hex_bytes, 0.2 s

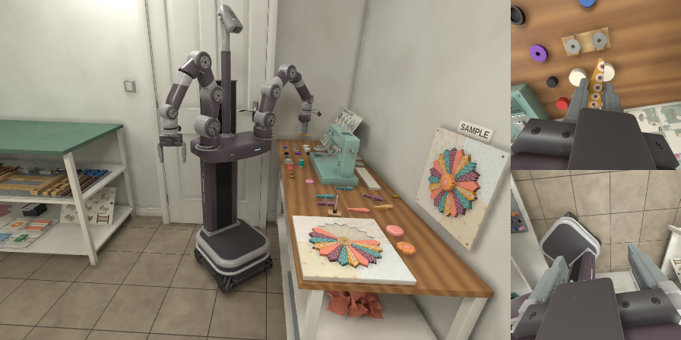R -376 447 1184, 0 100 -1, -100 0 -7, 94. L 355 452 1815, 0 100 1, 41 -1 91, 24. Base. Camera 576, 1 38 92, 100 -3 0

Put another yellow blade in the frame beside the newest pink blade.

8068028038008008000007B754F80480C8109BFCDC800800800
